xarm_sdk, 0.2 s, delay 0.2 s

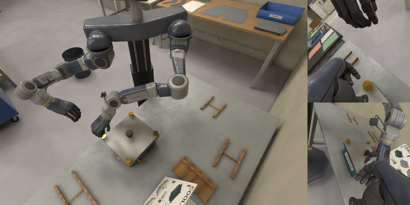R 267 -435 242, 0 -1 -100, 26 97 -1, 40, tips 15 19 124, 21 74 126, 4 74 125, -13 75 122, -28 76 109. L 360 -299 164, 0 0 -100, -33 94 0, 25, tips 15 -19 124, 15 -74 125, 6 -43 74, -10 -40 66, -22 -39 59. Base. Camera 857 -85 916, -64 10 -76, 22 97 -5
right.set_servo_cartesian([266.6, -434.8, 241.8, -179.7, 0.0, 164.8])
right.set_gripper_position(352)
right.move_thumb(15.0, 19.2, 124.4)
right.move_index(21.3, 74.2, 125.6)
right.move_middle(4.3, 73.6, 125.4)
right.move_ring(-13.0, 74.7, 122.0)
right.move_little(-27.6, 76.1, 109.3)
left.set_servo_cartesian([359.7, -298.9, 163.6, -179.9, 0.1, -160.5])
left.set_gripper_position(217)
left.move_thumb(14.5, -19.4, 124.3)
left.move_index(15.3, -74.3, 125.0)
left.move_middle(6.4, -43.4, 74.2)
left.move_ring(-9.7, -40.5, 66.0)
left.move_little(-21.6, -38.5, 59.4)
base.move(0.0, 0.0, 0.0)

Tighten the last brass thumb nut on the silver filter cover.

right.set_servo_cartesian([266.5, -435.0, 241.8, -179.7, 0.0, 164.8])
right.move_thumb(15.2, 19.0, 124.4)
right.move_index(21.3, 73.7, 125.6)
right.move_middle(4.3, 73.5, 125.3)
right.move_little(-28.0, 76.6, 109.3)
left.set_servo_cartesian([361.3, -289.3, 167.5, -180.0, 0.0, -158.7])
left.set_gripper_position(221)
left.move_thumb(13.9, -19.0, 123.9)
left.move_index(15.2, -74.5, 124.9)
left.move_middle(6.4, -43.7, 73.8)
left.move_ring(-9.7, -40.1, 65.8)
left.move_little(-21.4, -38.5, 59.3)
